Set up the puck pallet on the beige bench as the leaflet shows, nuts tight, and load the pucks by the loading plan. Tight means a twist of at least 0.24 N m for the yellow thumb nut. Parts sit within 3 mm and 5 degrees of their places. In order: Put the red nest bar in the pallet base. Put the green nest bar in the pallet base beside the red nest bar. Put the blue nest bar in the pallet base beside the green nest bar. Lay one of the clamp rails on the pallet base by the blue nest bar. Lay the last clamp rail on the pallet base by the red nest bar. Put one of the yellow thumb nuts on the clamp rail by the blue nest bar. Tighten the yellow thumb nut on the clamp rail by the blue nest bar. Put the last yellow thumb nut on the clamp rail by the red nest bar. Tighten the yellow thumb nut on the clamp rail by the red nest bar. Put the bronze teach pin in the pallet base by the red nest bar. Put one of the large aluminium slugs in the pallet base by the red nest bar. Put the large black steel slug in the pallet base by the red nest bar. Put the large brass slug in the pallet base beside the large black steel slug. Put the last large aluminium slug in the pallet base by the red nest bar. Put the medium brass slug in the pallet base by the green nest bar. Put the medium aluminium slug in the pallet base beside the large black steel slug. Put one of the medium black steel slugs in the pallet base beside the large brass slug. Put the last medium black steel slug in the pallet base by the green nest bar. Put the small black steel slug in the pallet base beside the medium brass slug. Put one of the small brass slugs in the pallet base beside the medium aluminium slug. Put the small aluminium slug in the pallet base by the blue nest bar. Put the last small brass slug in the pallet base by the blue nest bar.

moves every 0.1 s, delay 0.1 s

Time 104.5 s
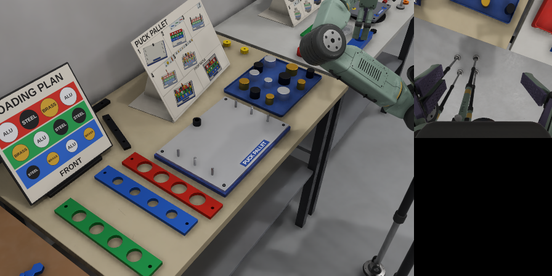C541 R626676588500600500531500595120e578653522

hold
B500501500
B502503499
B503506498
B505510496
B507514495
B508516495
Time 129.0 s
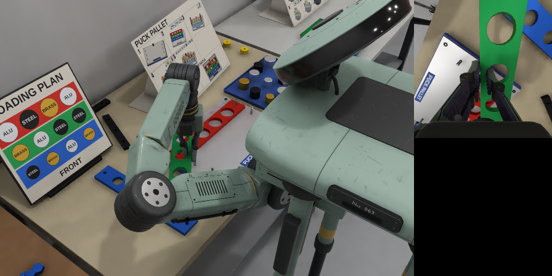C541 R493716487505600499400505508010e469664402

R527498534501518502500e474505553
R527499534502517501500e482501553
R527500533502517501500
R527501532502517501500e490502554
R526505531502517501500e489513556
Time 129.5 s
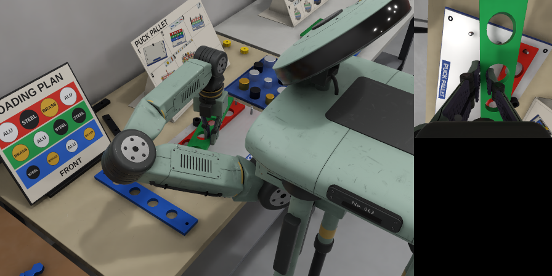C541 R508716505502600499409502540010e459664433

R522511528502515501500e494512548
R514515518502512501500
R507514508501508501500
R502508502501504500500
hold
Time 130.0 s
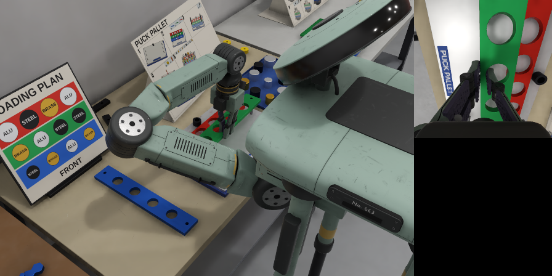C541 R517723515500600499420501560010e457668448

hold
hold
R500505500501499500500
R500510500
R500512499501500500500
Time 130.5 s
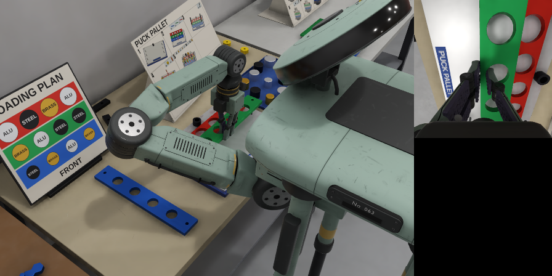C541 R516726515500600499420500559010e457669448

R500512499
R500512500
R500512500501500500500
R500512500
R500512500
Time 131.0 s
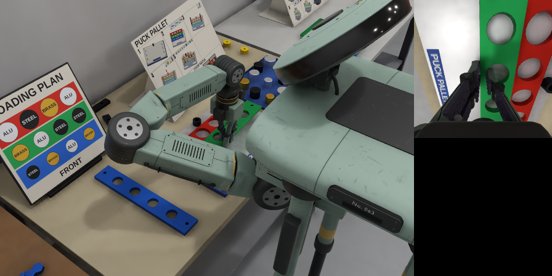C541 R517732515501600502420500560010e456673447

R500509500
hold
hold
R500506500
R500504500
R499503500
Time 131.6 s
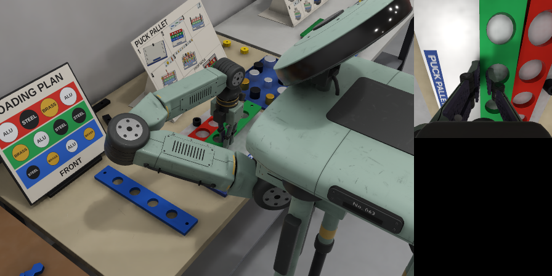C541 R517732515500600502420499560010e456673447

R499503500499499501500
R500503500
hold
R500503500498500500500
R500503501498502500500
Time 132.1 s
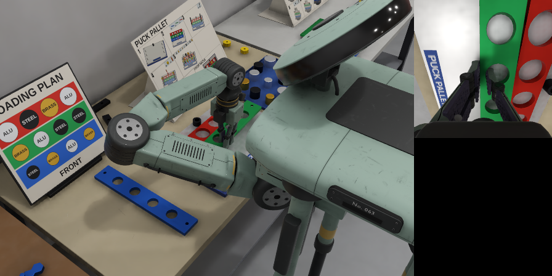C541 R517732515501600502420500560010e456673447

hold
R499503501
R499503500499501501500
R500503500499500501500
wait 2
R500493500499500501500
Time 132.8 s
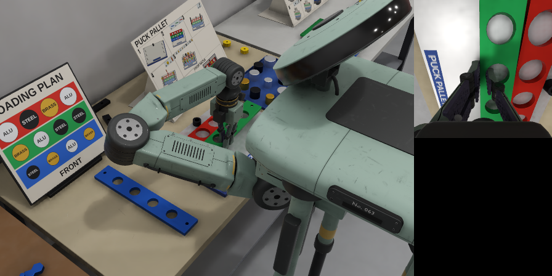C541 R517732515501600501420500560010e456673447

R500482500
R500475500
R500476500
R500486500
hold
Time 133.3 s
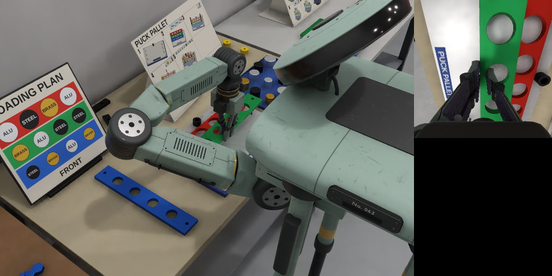C541 R517723515500600500420500560010e457668447

hold
R500505500
R500510500501500500500
R500513500
R501513500
